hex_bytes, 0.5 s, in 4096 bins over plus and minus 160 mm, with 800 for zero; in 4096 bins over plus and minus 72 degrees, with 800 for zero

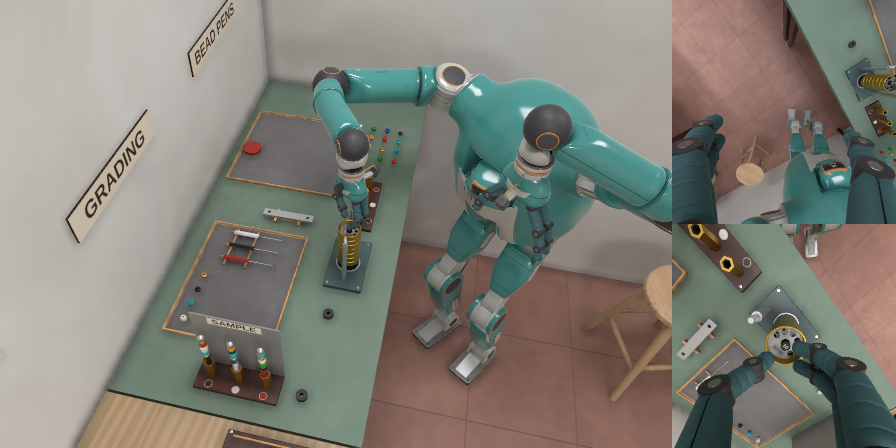R 49 1028 925, 0 100 0, 64 0 -77, 19, tips 0 -19 146, 12 17 147, -12 17 147. L 335 777 679, 0 100 0, -65 0 76, 126, tips 0 75 145, 12 -74 147, -12 -74 147. Base. Camera 1222, 1 75 66, 100 -2 0

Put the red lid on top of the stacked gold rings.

8047BE796800800800CB08007A07FD80085D7F680085C7F8800800800800800800000800800800800800800800800800800800800
